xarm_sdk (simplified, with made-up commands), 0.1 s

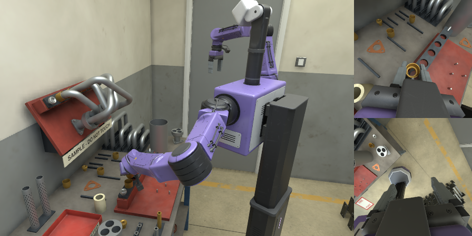R 468 -379 1267, 0 0 -100, 0 -100 0, 94. L 395 385 913, 65 -36 -67, -49 -87 0, 34. Base. Camera -348 932 1523, 61 -71 -36, -75 -66 2
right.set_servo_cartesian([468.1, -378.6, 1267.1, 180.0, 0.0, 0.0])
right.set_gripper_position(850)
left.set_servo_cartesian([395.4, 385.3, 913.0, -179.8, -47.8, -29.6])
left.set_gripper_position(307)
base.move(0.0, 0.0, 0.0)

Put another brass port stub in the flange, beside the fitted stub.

right.set_servo_cartesian([468.2, -378.6, 1267.0, 180.0, 0.0, 0.0])
left.set_servo_cartesian([392.9, 384.2, 911.9, -179.7, -47.8, -29.6])
left.set_gripper_position(218)
base.move(0.1, 0.0, 0.0)
